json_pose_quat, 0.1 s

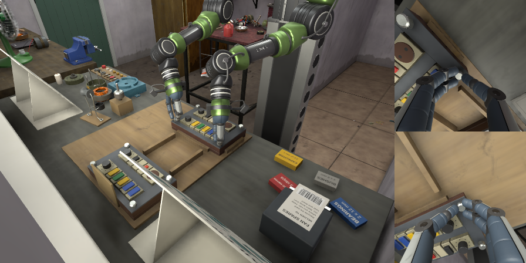R 560 -108 68, 0 -1 -100, -35 -93 1, 6, tips 0 -11 146, 12 12 147, -12 11 147. L 563 107 68, -1 -1 -100, 73 68 -1, 5, tips 0 11 146, 12 -12 148, -12 -11 147. Base. Camera 1056 499 558, -57 -57 -59, -69 72 -3
{"right": {"position": [0.560, -0.108, 0.068], "rotation": [0.003, 0.984, -0.180, -0.001], "gripper": 0.006, "thumb": [0.000, -0.011, 0.146], "index": [0.012, 0.012, 0.147], "middle": [-0.012, 0.011, 0.147]}, "left": {"position": [0.563, 0.107, 0.068], "rotation": [0.002, -0.400, -0.917, 0.005], "gripper": 0.005, "thumb": [0.000, 0.011, 0.146], "index": [0.012, -0.012, 0.148], "middle": [-0.012, -0.011, 0.147]}, "base": [0.000, 0.000, 0.000]}

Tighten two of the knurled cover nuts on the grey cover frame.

{"right": {"position": [0.560, -0.110, 0.065], "rotation": [0.003, 0.896, -0.445, -0.002], "gripper": 0.002, "thumb": [0.000, -0.009, 0.145], "index": [0.012, 0.011, 0.146], "middle": [-0.012, 0.010, 0.146]}, "left": {"position": [0.561, 0.107, 0.065], "rotation": [-0.001, -0.637, -0.771, 0.004], "gripper": 0.000, "thumb": [0.000, 0.008, 0.144], "index": [0.012, -0.006, 0.145], "middle": [-0.012, -0.010, 0.147]}}
